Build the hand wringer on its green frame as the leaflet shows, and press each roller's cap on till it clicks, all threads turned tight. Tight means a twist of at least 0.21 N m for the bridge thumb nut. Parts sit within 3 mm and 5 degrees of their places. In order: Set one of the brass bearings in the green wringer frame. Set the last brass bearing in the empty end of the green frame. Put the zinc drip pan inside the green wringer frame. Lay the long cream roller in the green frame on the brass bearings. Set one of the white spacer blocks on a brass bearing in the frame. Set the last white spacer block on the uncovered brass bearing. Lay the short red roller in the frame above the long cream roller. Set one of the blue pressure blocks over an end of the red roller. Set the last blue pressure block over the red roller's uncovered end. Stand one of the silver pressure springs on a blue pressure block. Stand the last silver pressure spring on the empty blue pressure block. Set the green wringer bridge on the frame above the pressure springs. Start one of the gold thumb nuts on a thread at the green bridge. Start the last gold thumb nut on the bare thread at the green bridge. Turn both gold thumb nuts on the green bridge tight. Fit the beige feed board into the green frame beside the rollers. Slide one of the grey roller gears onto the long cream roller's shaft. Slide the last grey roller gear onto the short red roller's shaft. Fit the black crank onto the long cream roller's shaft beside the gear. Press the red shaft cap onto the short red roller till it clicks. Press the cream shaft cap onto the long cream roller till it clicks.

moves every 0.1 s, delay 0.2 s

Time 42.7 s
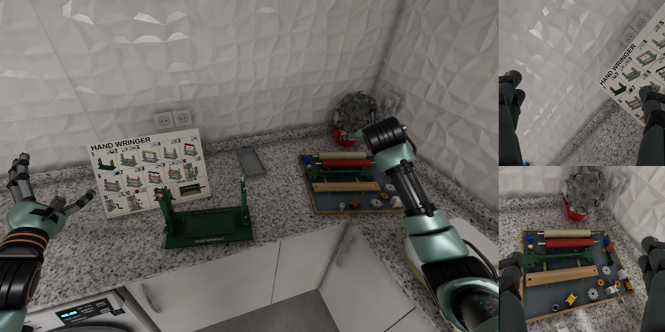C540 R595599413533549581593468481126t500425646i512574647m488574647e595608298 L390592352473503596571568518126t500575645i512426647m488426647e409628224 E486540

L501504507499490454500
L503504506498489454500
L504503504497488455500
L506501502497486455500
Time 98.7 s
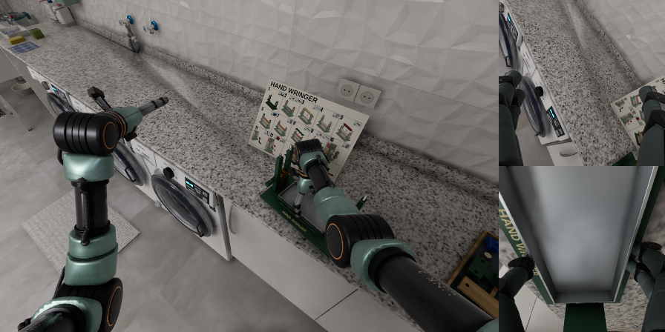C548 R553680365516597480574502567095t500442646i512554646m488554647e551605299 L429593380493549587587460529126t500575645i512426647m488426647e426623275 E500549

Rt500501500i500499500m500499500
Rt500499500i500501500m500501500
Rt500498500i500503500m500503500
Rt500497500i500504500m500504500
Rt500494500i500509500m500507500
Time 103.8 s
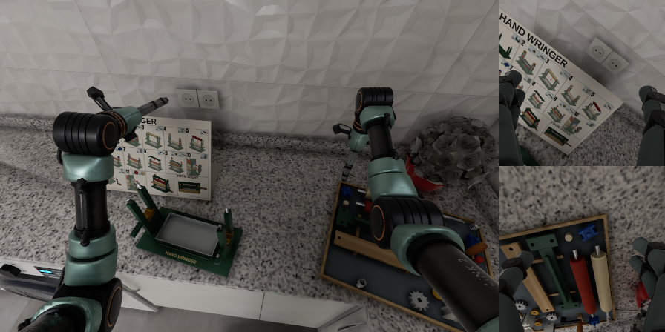C548 R583643381508600499552497585112t500435646i512564646m488564647e571598303 L429593379493549587587461530126t500575645i512426647m488426647e425622274 E500549

B508490474
B504496488
hold
hold
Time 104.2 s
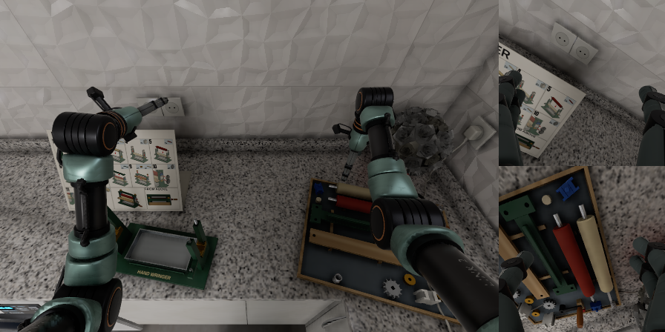C548 R583642381508600499552497585112t500435646i512564646m488564647e570598303 L428593379493549587587461530126t500575645i512426647m488426647e425623274 E500549

hold
hold
hold
R502500499
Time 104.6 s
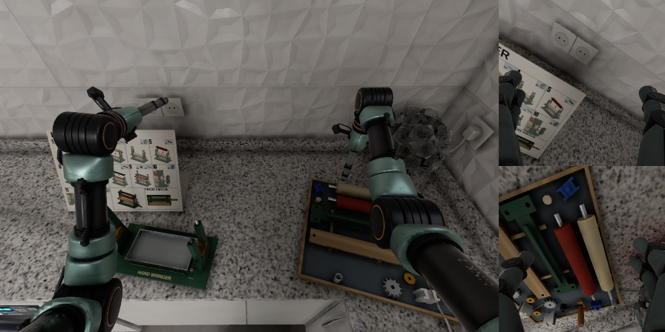C548 R584642382508600499552497585112t500435646i512564646m488564647e572598304 L429593380493549587587460529126t500575645i512426647m488426647e427623275 E500549

R500502499e500501502 L501502499e501503501
R499508498e500508502 L499509498e501509501
R499516498e500515501 L498517498e501517501
R500523498e500520501 L499523499e501522499
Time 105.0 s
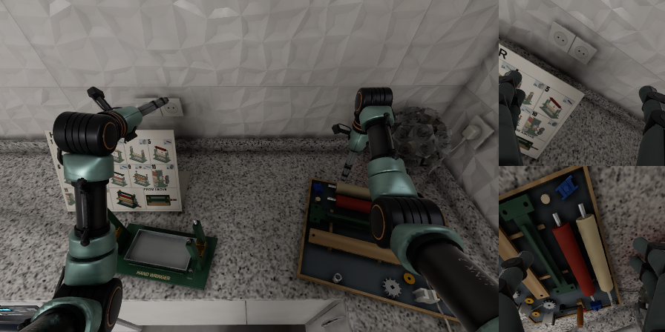C548 R584642382508600499552497585112t500435646i512564646m488564647e571598304 L429593380493549587587460529126t500575645i512426647m488426647e426623275 E500549

R500526499e499521501 L500526499e501523498
R500526499e499521501 L501525499e501523498
R500521499e499520502 L500521498e501521501
R500519498e500520502 L500520498e501521502
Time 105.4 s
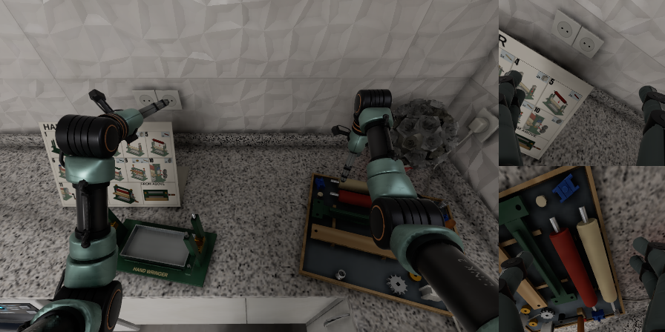C548 R584644382508600499552497585112t500435646i512564646m488564647e571598304 L429595380493549587587460529126t500575645i512426647m488426647e426623274 E500549

R500519498e500520502 L499520498e501521502
R500521498e500520501 L500521499e501521502
R500519499e500519502 L500519499e501521503
R500514499e500517503 L500513499e501518506
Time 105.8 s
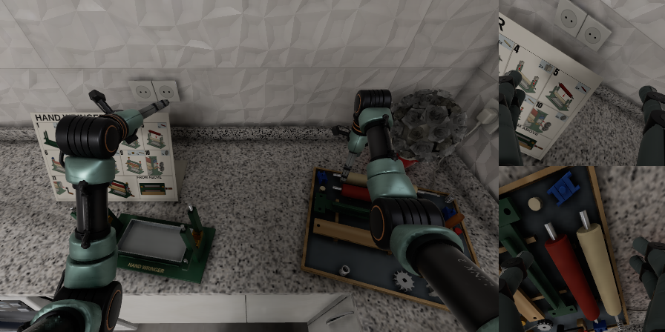C548 R584644382508600499552497585112t500435646i512564646m488564647e571598304 L429595380493549587587460529126t500575645i512426647m488426647e426623274 E500549

L500505499
hold
hold
hold
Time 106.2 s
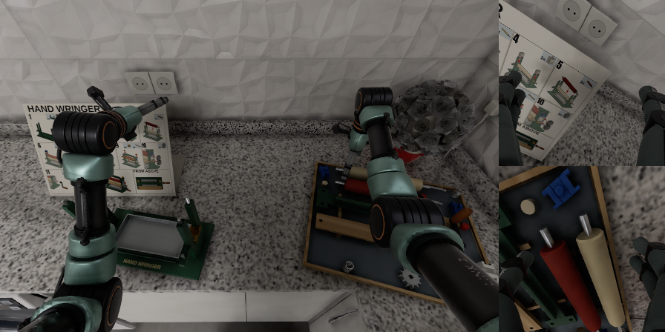C548 R584642382508600499552497585112t500435646i512564646m488564647e571598304 L429593380493549587587460529126t500575645i512426647m488426647e426622275 E500549

hold
R508499498500498501500t500505500i500495501m500497500 L500500499
R518498496500495501500t500513500i500487501m500489500
R534497493500492502500
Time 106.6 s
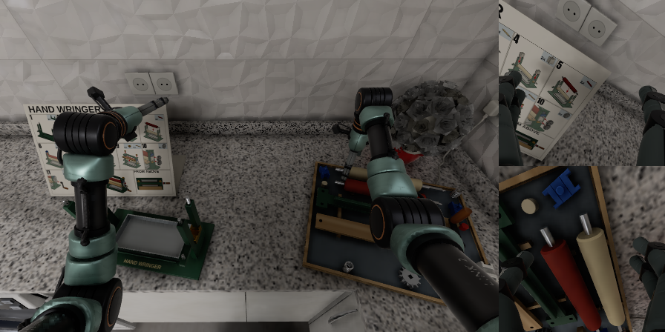C548 R586642382508600499550497586108t500437646i512562647m488562647e572598304 L429593380493549587587460529126t500575645i512426647m488426647e426622275 E500549

R547496491500488504500i500489500m500489500
R554495490500487505500t500504500i500489500m500489500
R554495490500487504500t500503500i500489500m500489500
R540496492501490503500t500505500i500489500m500489500
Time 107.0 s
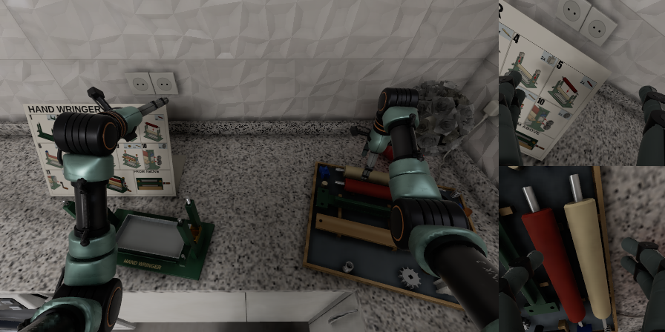C548 R605641379502600500535500594083t500448646i512547647m488548647e584595302 L429593380493549587587460529126t500575645i512426647m488426647e426623275 E500549

R525497495501493502500t500507500i500489500m500489500
R511498497t500509500i500488500m500488500
R503498498500499500500t500509500i500495500m500495500
Rt500509500i500495500m500495500
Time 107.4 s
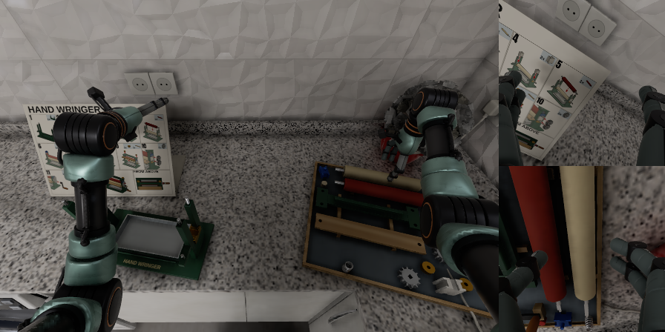C548 R614640377500600500527500596062t500456646i512534647m488535647e592592301 L429593380493549587587460529126t500575645i512426647m488426647e426623275 E500549

Rt500511500m500496500
Rt500503499i500494499m500494499
R499499499t500508498i500491498m500490498
R499503499t500503500i500500499m500499500
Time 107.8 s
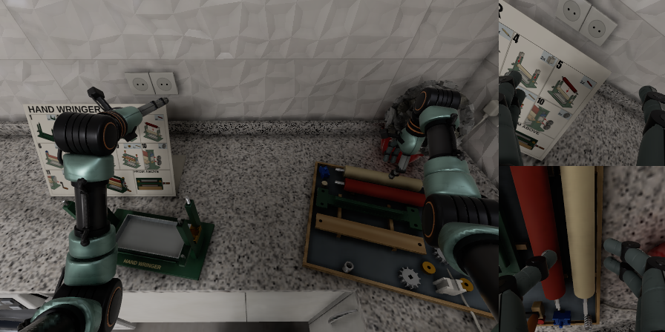C548 R615640377500600500527500596049t500465646i512531647m488531647e592592301 L429593380493549587587460529126t500575645i512426647m488426647e426623275 E500549

R498509499t500506500i500498500m500498500
R498516499t500500501i500504501m500504501
R498520499500500499500
R499520499
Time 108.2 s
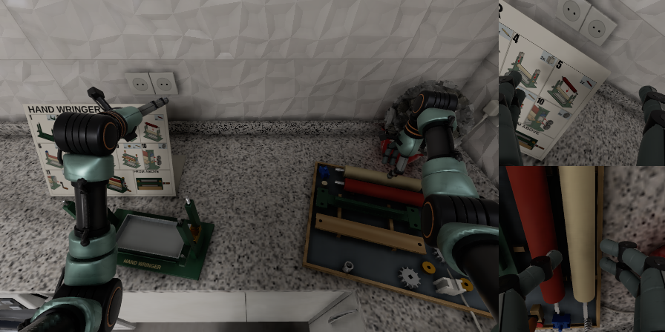C548 R614644377500600500527500596041t500470645i512528646m488528646e591592301 L429593380493549587587460529126t500575645i512426647m488426647e426623275 E500549

R499516499
R499511498500500500500
R499509498
R500508499
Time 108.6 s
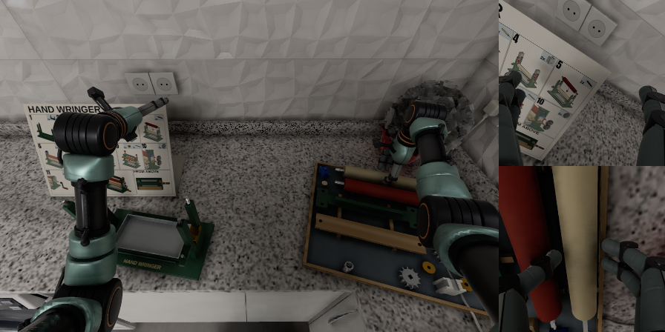C548 R614651377500600500527500596045t500468646i512530647m488530647e590593301 L429593380493549587587460529126t500575645i512426647m488426647e426623275 E500549

R500507499
R499504498
hold
hold
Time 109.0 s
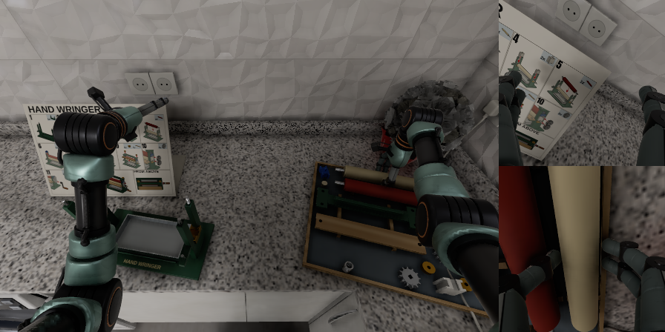C548 R614655377500600500527500596045t500469646i512530647m488530647e589593301 L429593380493549587587460529126t500575645i512426647m488426647e426623275 E500549

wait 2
Rt500504500i500496500m500496500
Rt500505500i500495500m500495500
Rt500505500i500495500m500495500
R500499499t500499500i500499500m500498500
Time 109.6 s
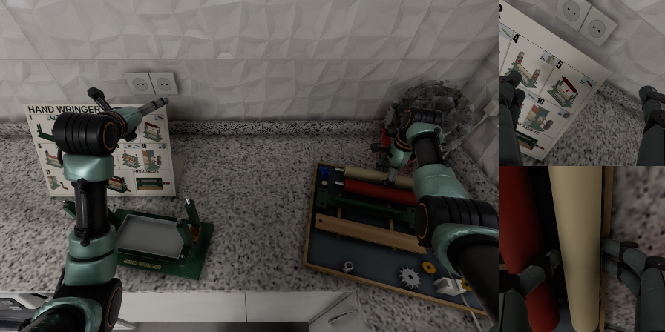C548 R614655377500600500527500596042t500470646i512529647m488529647e589593301 L429593380493549587587460529126t500575645i512426647m488426647e426623275 E500549

Rt500510497i500492498m500492498
Rt500521493i500485496m500485496
Rt500529489i500479493m500479493
hold
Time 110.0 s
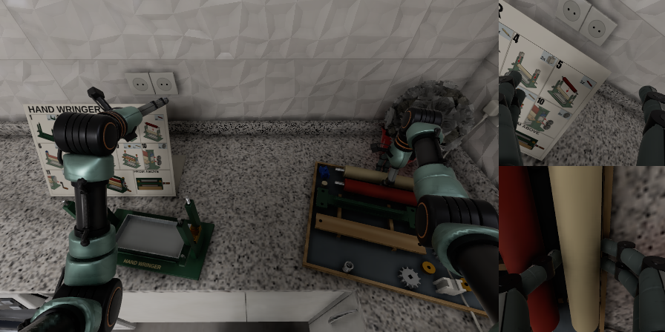C548 R614655377500600500527500596036t500473645i512526646m488526646e589593301 L429593380493549587587460529126t500575645i512426647m488426647e426623275 E500549

Ri500479493m500479493
hold
R499496499
R499488498
R498478499
R494465501
R484458502500501500500
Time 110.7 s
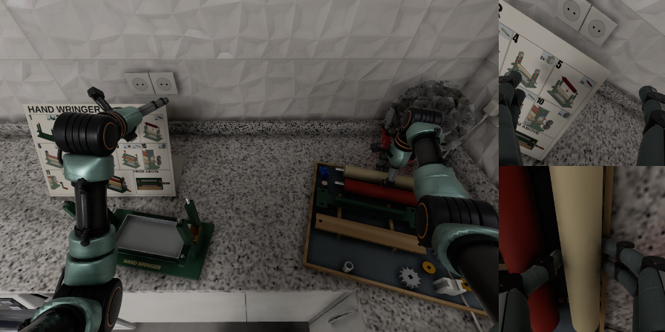C548 R614653377500600500527500596036t500473645i512526646m488526646e590593301 L429593380493549587587460529126t500575645i512426647m488426647e426622275 E500549

R464465508500503500500
R446478513500505500500
R435486515500506501500
R435486513500506500500
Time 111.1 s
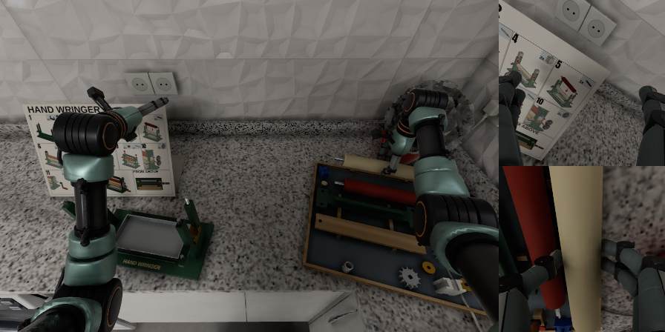C548 R604640380500600500530500595036t500473645i512526646m488526646e583593304 L429593380493549587587460529126t500575645i512426647m488426647e425623275 E500549

R435485511501506500500
R435483508501506501500
R437481505502506501500
R437479503502506500500
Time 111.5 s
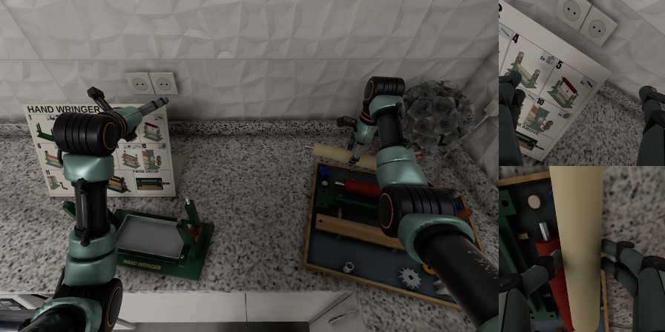C548 R574635386500600500539500592036t500473645i512526646m488526646e568592307 L429593379493549587587460529126t500575645i512426647m488426647e426623274 E500549

R438477501502506500500
R437475500502507501500
R440474497502507501500
R443475495502506501500
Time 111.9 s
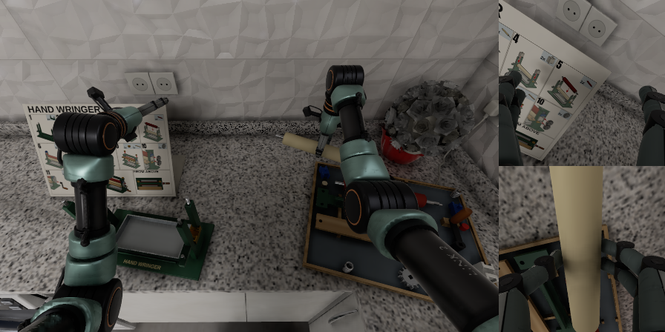C548 R551628388500600503546498589036t500473645i512526646m488526646e553590309 L429593379493549587587460529126t500575645i512426647m488426647e426623274 E500549

R456479494502505500500
R472485495501503500500
R488491497
R497495498
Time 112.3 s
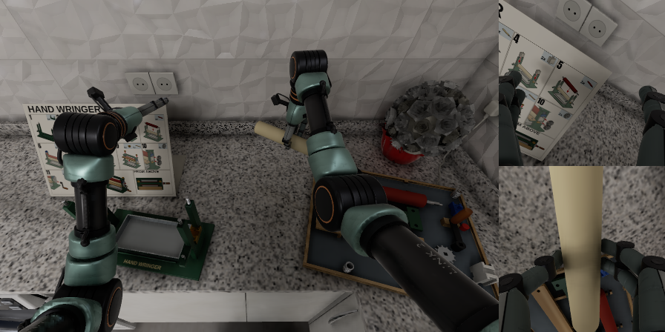C548 R530619387500600505554496584036t500473645i512526646m488526646e542587309 L429593379493549587587460529126t500575645i512426647m488426647e427623275 E500549

hold
hold
L500498498
R501493498e501494501 L500494498e501496502
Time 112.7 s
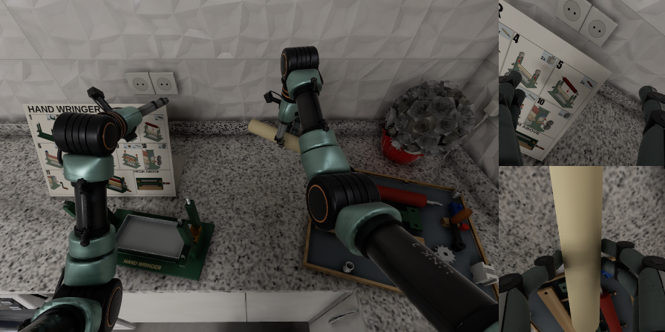C548 R528619387500600505554496584036t500473645i512526646m488526646e540586309 L429593379493549587587460529126t500575645i512426647m488426647e426623274 E500549

R501485498e501487501 L500487498e501489502
R501477498501501500500e501479502 L501479498e501481502
R501471498e501474502 L501473498e501476503
R500470497e501472502 L501472497e501475504
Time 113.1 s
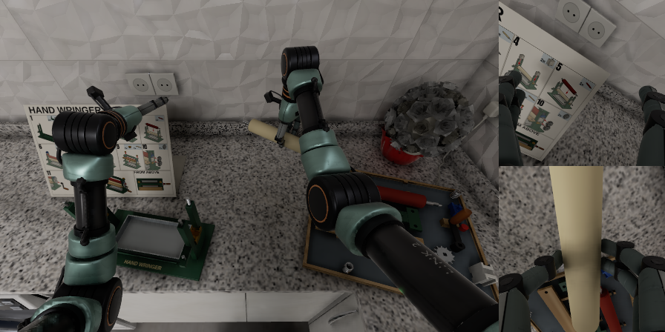C548 R528618387500600505554496584036t500473645i512526646m488526646e541586309 L429592379493549587587460529126t500575645i512426647m488426647e426622275 E500549

R500471498e501472503 L500474498e501476503
R500474498e501474502 L500476498e501477502
R501476498e501475502 L500477499e501478502
R501476498e501475502 L500477498e501478502
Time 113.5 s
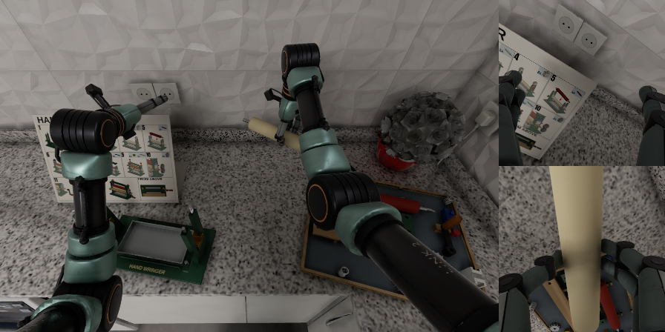C548 R528617387500600506555495584036t500473645i512526646m488526646e540585309 L429591379493549587587460529126t500575645i512426647m488426647e426621276 E500549

R501477498e501476502 L501478498e501479501
R501479497e501477501 L501481498e502480499
R501484497e501480500 L501486498e502483496
hold
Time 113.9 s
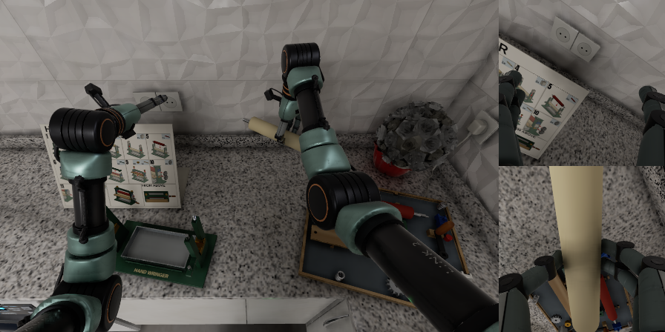C548 R528617387500600506555495584036t500473645i512526646m488526646e541585309 L429591379493549587587460529126t500575645i512426647m488426647e426621275 E500549

R500497498
hold
hold
hold
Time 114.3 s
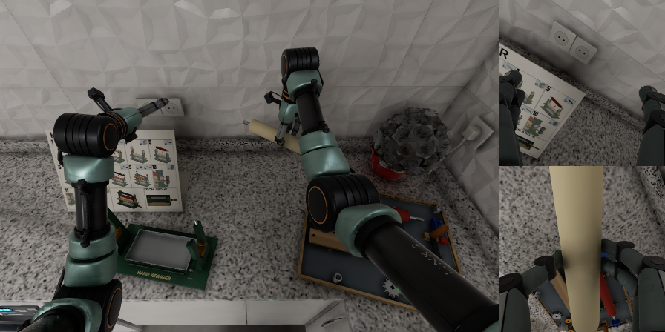C548 R528619387500600506555495584036t500473645i512526646m488526646e541587309 L429593379493549587587460529126t500575645i512426647m488426647e426623274 E500549

B498501502
B492506508
B483514518
B472522530
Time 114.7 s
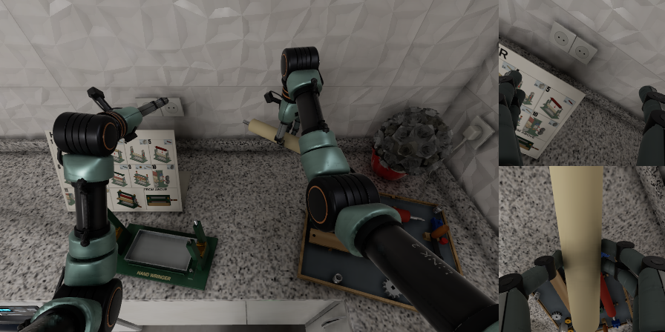C548 R528619386500600506555496584036t500473645i512526646m488526646e539587307 L429593379493549587587460529126t500575645i512426647m488426647e425623273 E500549

B463529540
R492493492 B455534547
B449538553
B446540557
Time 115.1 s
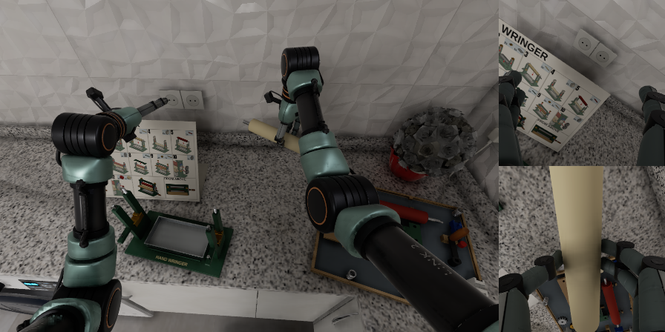C549 R528619386500600506555496584036t500473645i512526646m488526646e540587307 L428593378493549587587460530126t500575645i512426647m488426647e425623273 E500549

B447539557
B448538556
B453535550
B459531544
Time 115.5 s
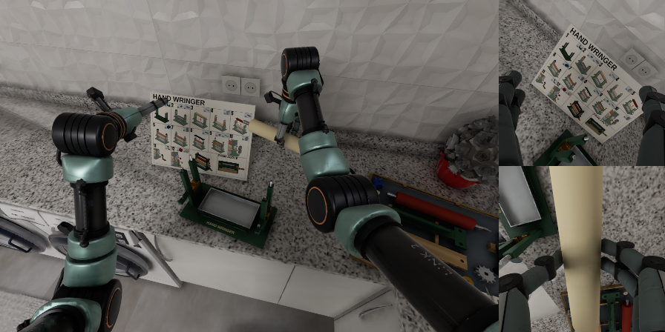C548 R529619387500600506555495584036t500473645i512526646m488526646e541587309 L429593379493549587587460529126t500575645i512426647m488426647e427623275 E500549

B468525535
L504499501 B476518526
B488509514
hold
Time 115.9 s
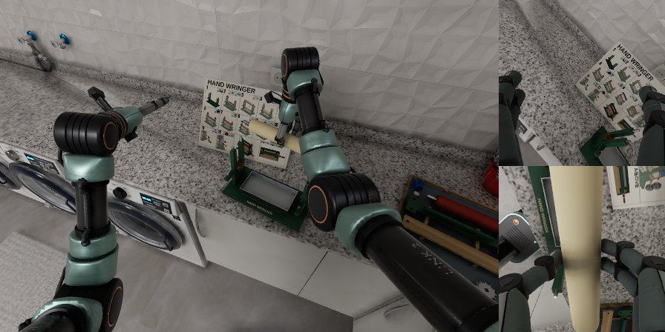C548 R529618387500600506554495584036t500473645i512526646m488526646e543586310 L430593380494549587587460529126t500575645i512426647m488426647e429623276 E500549

hold
hold
hold
hold
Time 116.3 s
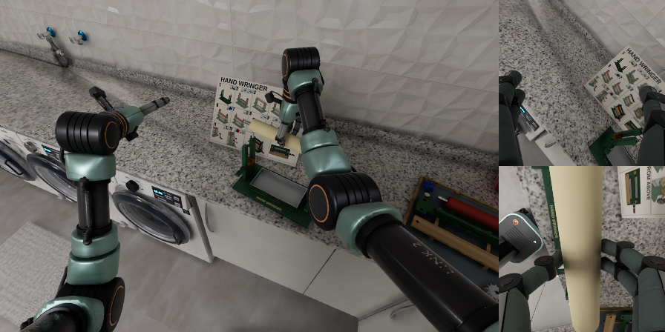C548 R529619387500600505555496584036t500473645i512526646m488526646e541586309 L429593380493549587587460529126t500575645i512426647m488426647e427622275 E500549

hold
hold
hold
hold
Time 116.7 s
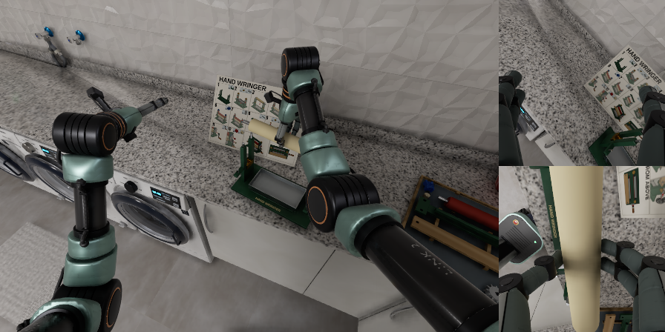C548 R528618387500600506555495584036t500473645i512526646m488526646e541587309 L429593379493549587587460529126t500575645i512426647m488426647e427623275 E500549

hold
R502505495498500500500
R501513491496499500500
R501524491496499500500
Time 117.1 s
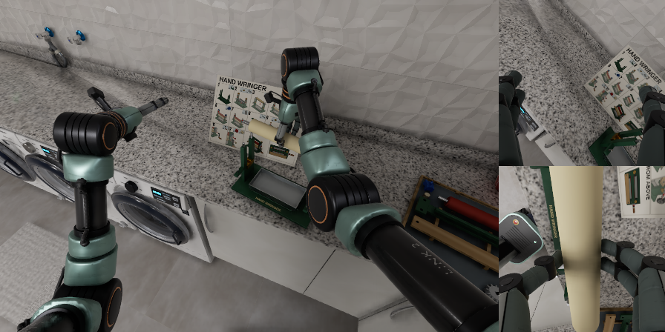C548 R528619387500600505555496584036t500473645i512526646m488526646e540587308 L429593379493549587587460529126t500575645i512426647m488426647e426622274 E500549

R502529494498500500500
R502532496
R502529498499500500500
R501527498
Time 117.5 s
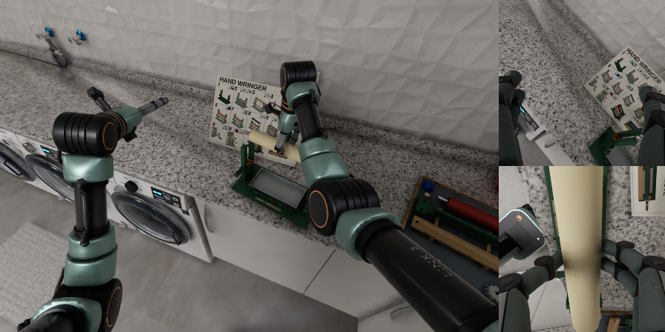C548 R529633384500600500554500584036t500473645i512526646m488526646e542591307 L429593379493549587587460529126t500575645i512426647m488426647e426623275 E500549

R500527498
R500528497501500500500
R500527498
R501524498
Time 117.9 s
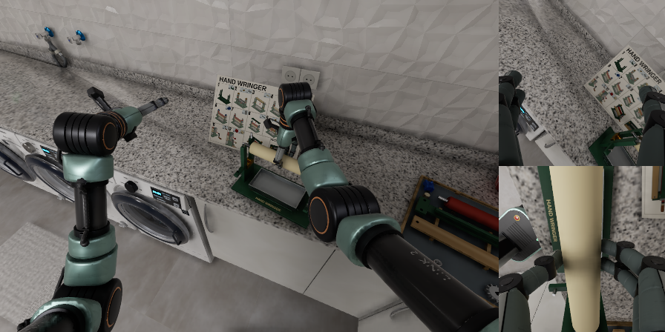C548 R529644384500600499554501584036t500473645i512526646m488526646e542593305 L429593379493549587587460529126t500575645i512426647m488426647e426623274 E500549

R501517498
R501508498
R500500498
hold
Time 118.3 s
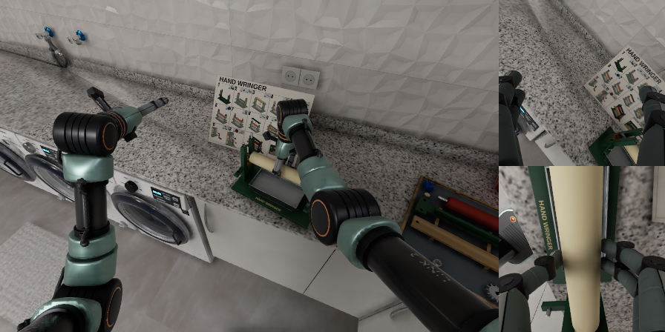C548 R529654384500600500554500584036t500473645i512526646m488526646e543593305 L429593379493549587587460529126t500575645i512426647m488426647e426623274 E500549

R500496497
hold
hold
hold
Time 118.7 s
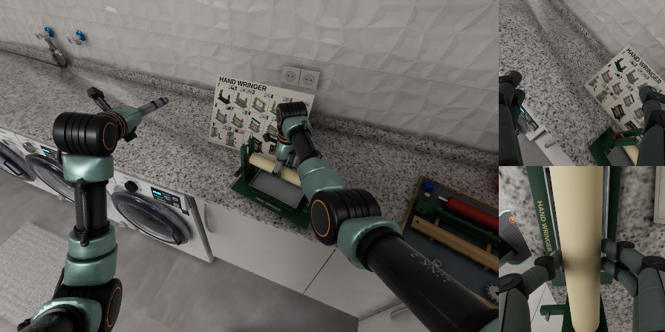C548 R529655384500600500554500584036t500473645i512526646m488526646e543594305 L429593379493549587587460529126t500575645i512426647m488426647e426623274 E500549

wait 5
R500499497
R500502497
R499503497
R500502497
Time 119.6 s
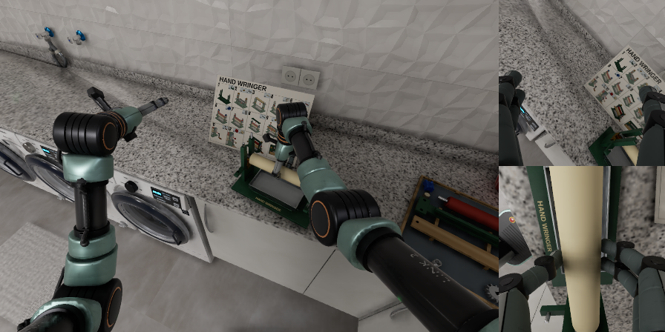C548 R529656384500600500554500584036t500473645i512526646m488526646e543594305 L429593379493549587587460529126t500575645i512426647m488426647e426623274 E500549

R500502498
R501503498
R501502498501500501500
R501502497
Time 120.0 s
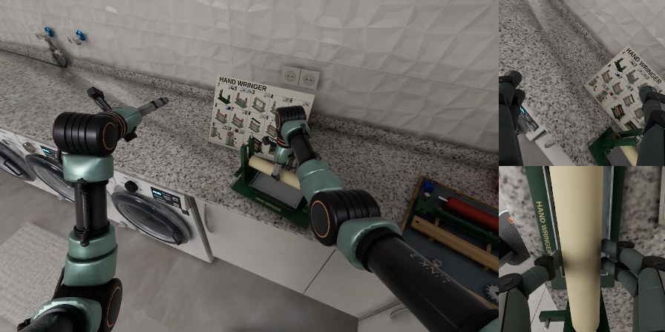C548 R529659384500600500554500584036t500473645i512526646m488526646e543593305 L429593379493549587587460529126t500575645i512426647m488426647e426623274 E500549

R501502497
R501502498
R500502498
R500501498
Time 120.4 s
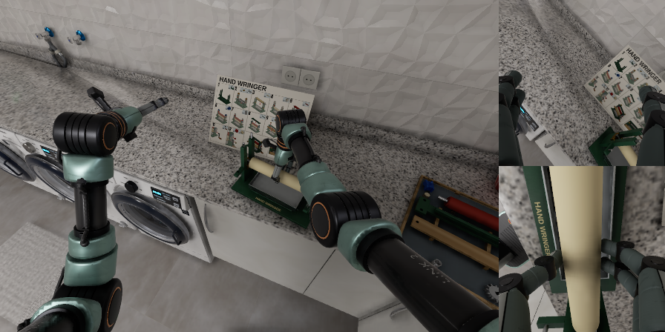C548 R529661384499600501554500584036t500473645i512526646m488526646e543594305 L429593379493549587587460529126t500575645i512426647m488426647e426623274 E500549

R501497497
hold
R500497498
hold
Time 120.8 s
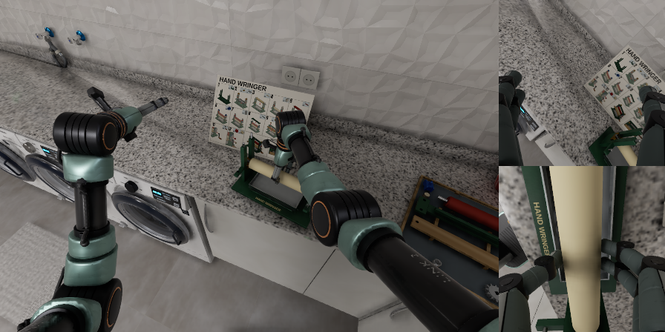C548 R529661384499600501554500584036t500473645i512526646m488526646e543594305 L429593379493549587587460529126t500575645i512426647m488426647e426623275 E500549

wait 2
Rt500525491
R500498498t500512496i500490497m500490497
Rt500499500i500501500m500500501
Rt500498500i500502500m500502500
Rt500498500i500503500m500503500
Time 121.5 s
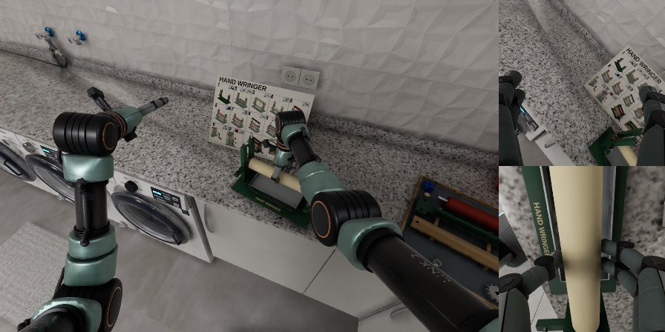C548 R528661384499600501554500584037t500472645i512526646m488526647e543594305 L429593379493549587587460529126t500575645i512426647m488426647e426623275 E500549

R501499497t500497500i500503500m500504500
Rt500494500i500506500m500506500
hold
hold
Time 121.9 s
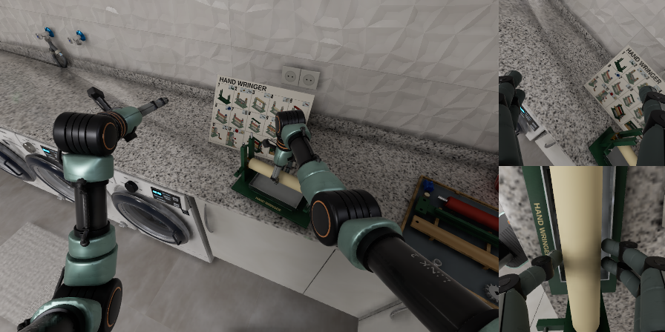C548 R528661384499600501554500584045t500468645i512531647m488531647e543594305 L429593380493549587587460529126t500575645i512426647m488426647e426623275 E500549

R501499498
hold
hold
R501488498
R502476498
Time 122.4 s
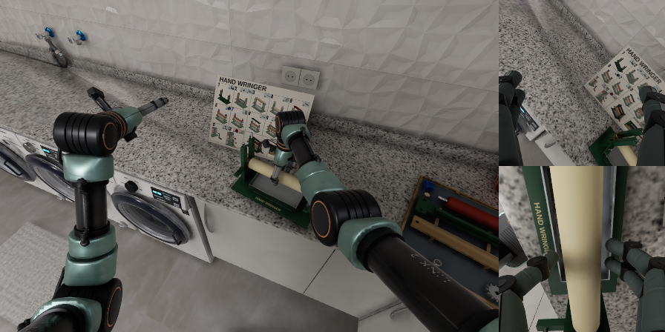C548 R528661384499600501554500584052t500465645i512534647m488534647e543594305 L429593380493549587587460529126t500575645i512426647m488426647e426623275 E500549

R505462500501502500500
R514457502502505501500
R534472508505511503500
R555496513508518506500
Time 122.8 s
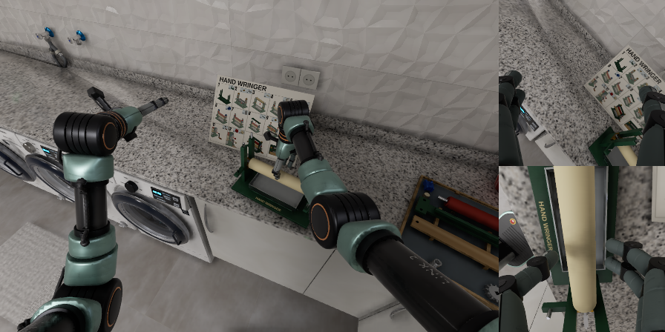C548 R532646386498600503558498581053t500465645i512534647m488534647e544595305 L429593380493549587587460529126t500575645i512426647m488426647e427623275 E500549

R564510513509521506500
R566511511510521506500
R565511506510520505500
R565510502510520505500
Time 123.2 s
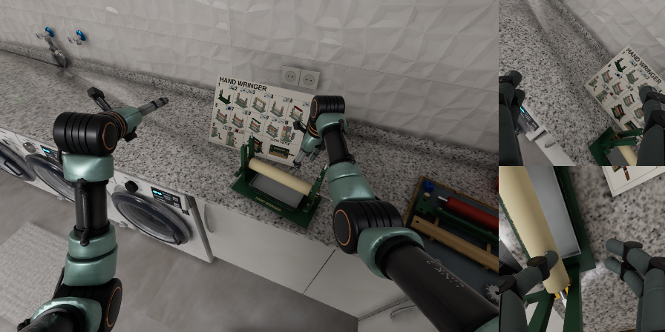C548 R554649391493599516577495563053t500465645i512534647m488534647e559601302 L429593380493549587587460529126t500575645i512426647m488426647e426623275 E500549

R564509498509520504500
R563510494508519504500
R561511489507517503500
R562511485507517503500
